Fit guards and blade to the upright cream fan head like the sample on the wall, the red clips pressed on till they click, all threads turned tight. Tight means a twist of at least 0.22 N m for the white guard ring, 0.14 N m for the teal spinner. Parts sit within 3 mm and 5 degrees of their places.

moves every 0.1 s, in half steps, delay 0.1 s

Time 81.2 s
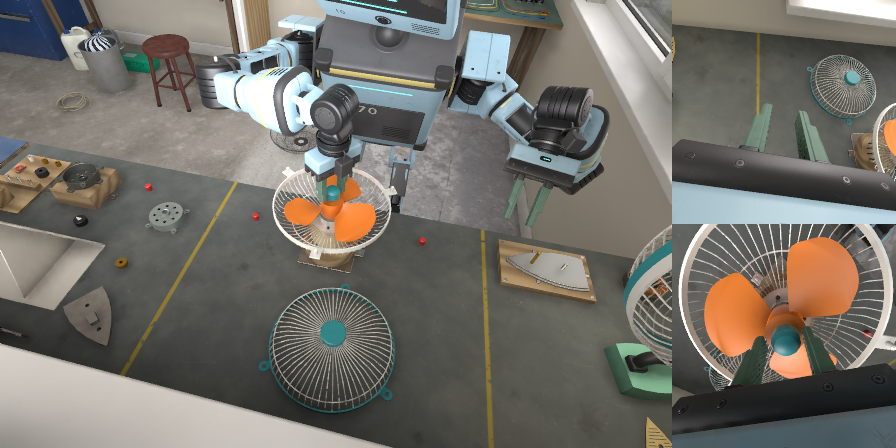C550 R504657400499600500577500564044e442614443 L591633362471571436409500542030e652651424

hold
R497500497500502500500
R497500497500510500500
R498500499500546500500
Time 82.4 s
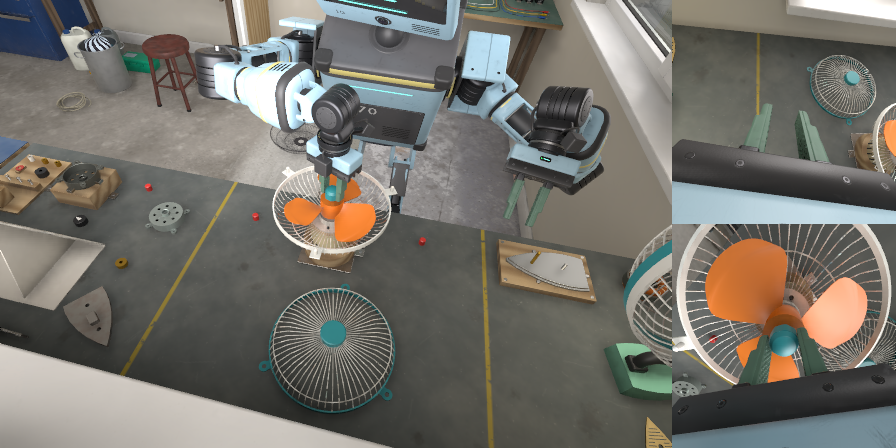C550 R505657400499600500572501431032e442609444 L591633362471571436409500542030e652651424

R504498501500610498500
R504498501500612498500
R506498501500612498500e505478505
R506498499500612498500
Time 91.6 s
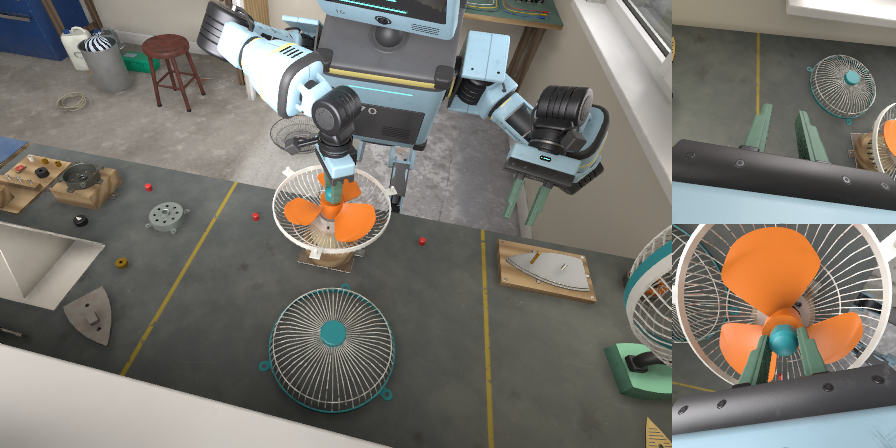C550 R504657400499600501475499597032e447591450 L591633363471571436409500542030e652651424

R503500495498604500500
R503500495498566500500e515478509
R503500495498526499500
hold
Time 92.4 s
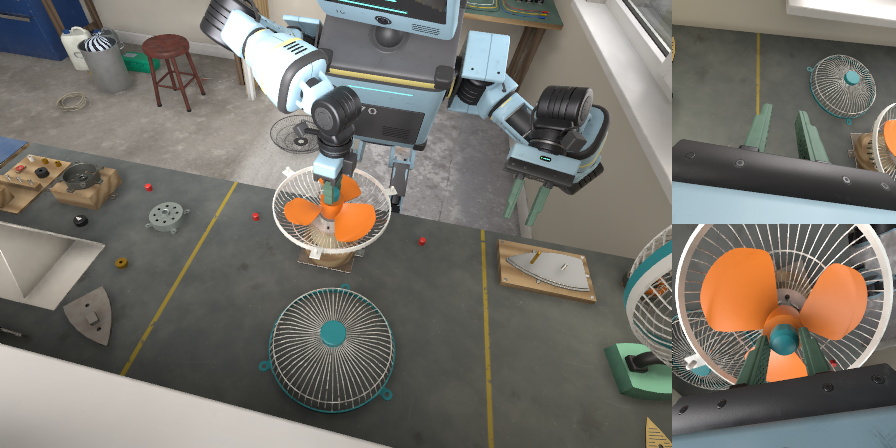C550 R505657400499600501534500594043e450585452 L591633363471571436409500542030e652652424

R500500500500500500500
R500500500500492500500
R498500500500454500500
R498502500500414500500
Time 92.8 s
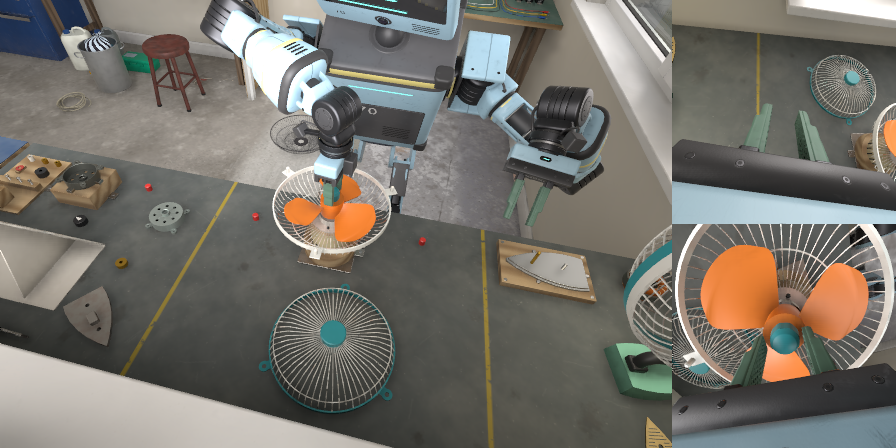C550 R505657400499600501529499596044e450586451 L591633363471571436409500542030e652651424

R498502500500394500500
R500500500500388500500
R500500500500386498500e488522493
R500500500500386498500
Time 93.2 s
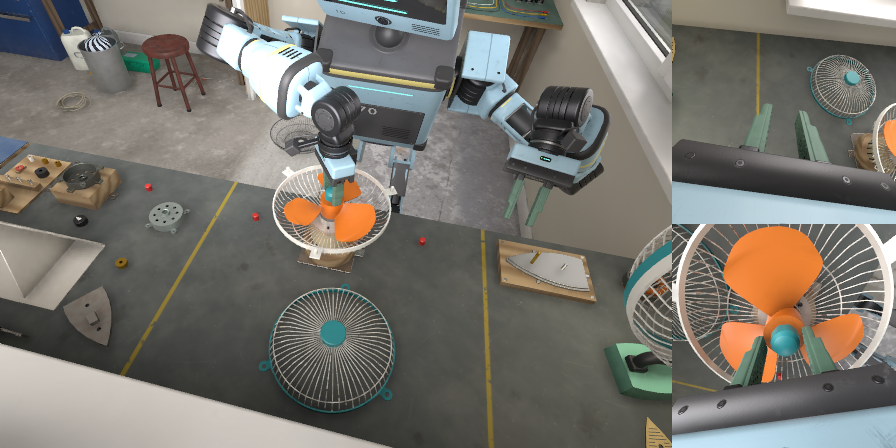C550 R505658400499600501453499588044e447591449 L591633362471571436409500542030e652651424

R500500500498388500500
R500500500498388500500
R500500500500388500500
R500500500500386500500
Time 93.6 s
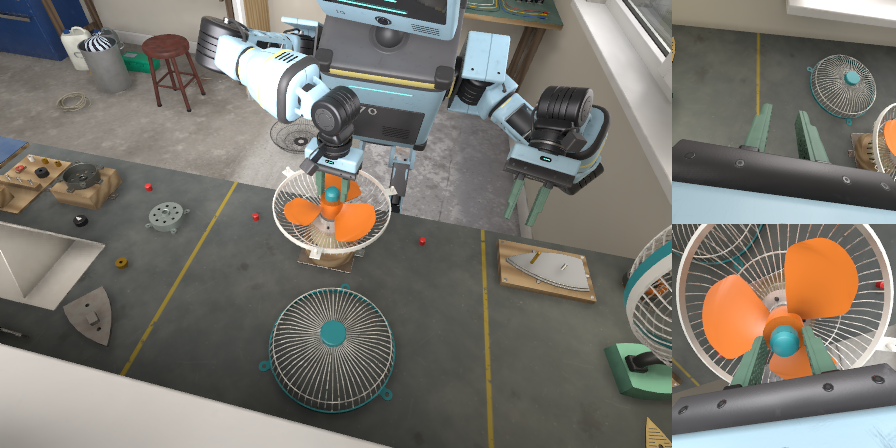C550 R505657400500600501403499525044e445596448 L591633362471571436409500542030e652652424

R498502500500388500500e495516495
R498500500500388500500
R500500500498388500500
R500500500498388500500
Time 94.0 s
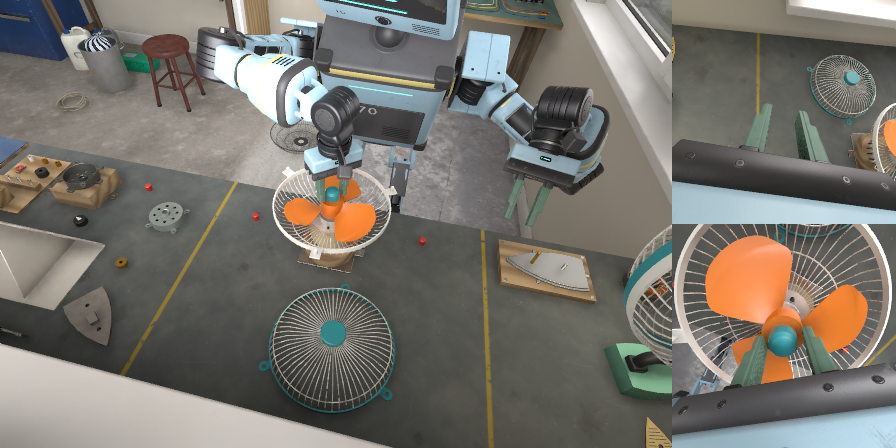C550 R504657400499600501416500445044e443601446 L591633363471571436409500542030e652651424

R500500500500388500500
R500500500500388500500e499516494
R500502500500388500500
R500500502500388500500
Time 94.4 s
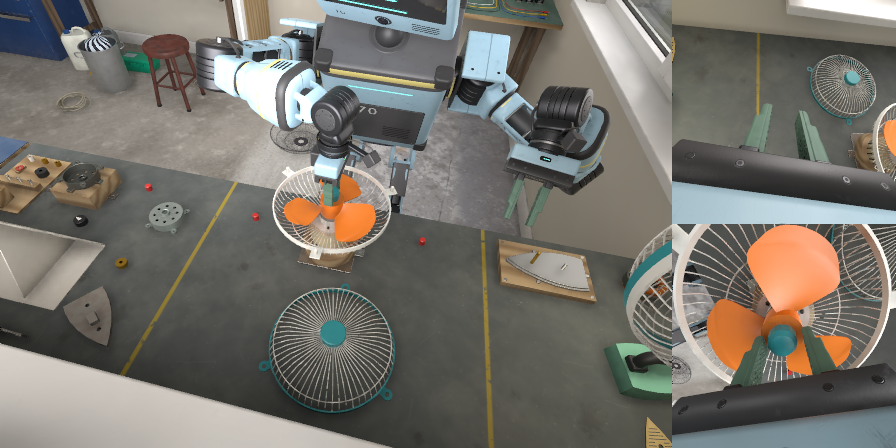C550 R504657400499600500484500401044e442605445 L591633362471571436409500542030e652651424

R500500500500388500500
R500500500500386500500e499514496
R500500500500388500500
R500500500500386500500
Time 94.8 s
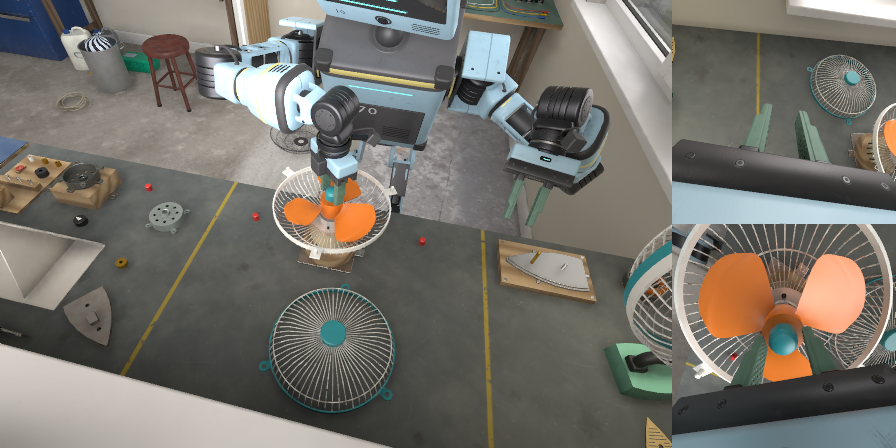C550 R504657400499600501562501422044e442609444 L591633362471571436409500542030e652651424

R500502500500388500500e501514496
R500502500500386500500
R500500500500386500500
R500498500500388500500e501506498
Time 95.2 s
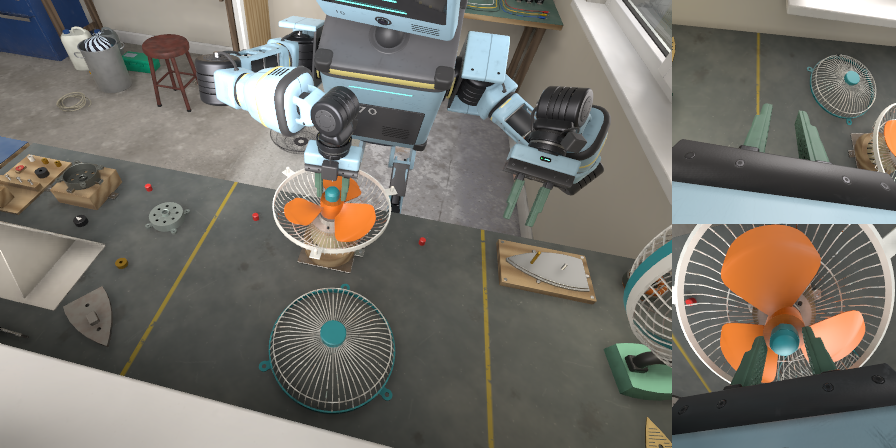C550 R505658400500600501600501493044e442612443 L591634362471571436409500542030e652652424

R500500500500386500500
R500500500498394500500
R500502500500434500500
R500500500500476500500
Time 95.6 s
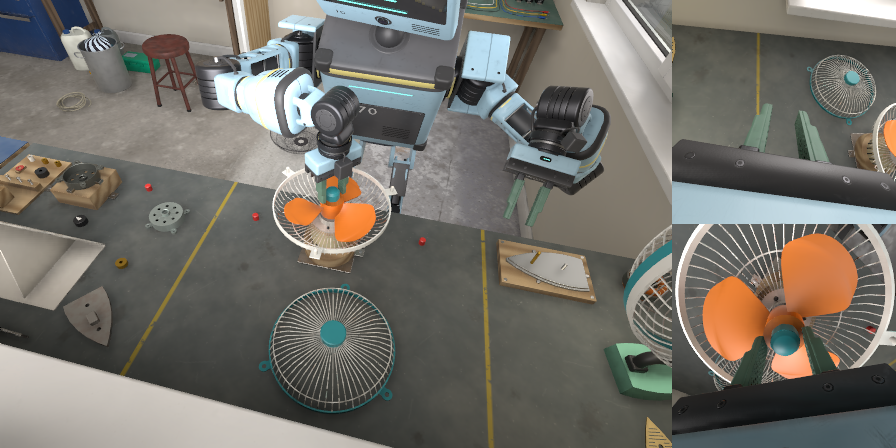C550 R505658400499600500576500565044e442615443 L591633362471571436409500542030e652652424

R500500500500496500500
hold
R500500500
R500500500500500500480
hold
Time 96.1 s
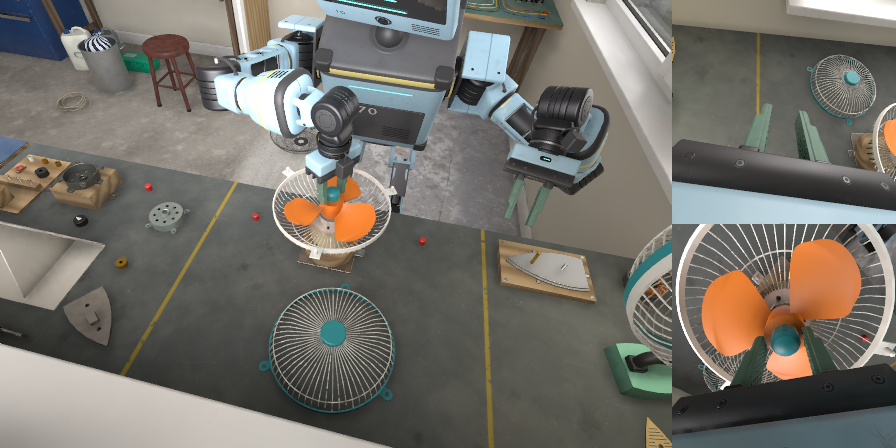C550 R504658400499600501573500568044e442615442 L591633363471571436409500542030e652652424

hold
hold
R498500499500508500500
R498500499500548500500
